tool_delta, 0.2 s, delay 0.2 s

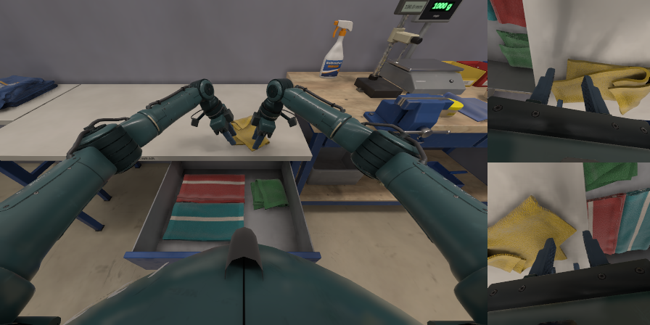R 46 392 495, -29 96 7, 0 7 -100, 44. L -43 396 525, 42 90 6, 1 -7 100, 44. Base. Head 0 46. Camera 1257, 0 72 70, 100 0 0

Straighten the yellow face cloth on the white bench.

R504500522 L511507519500500501500 B500500500 E500500
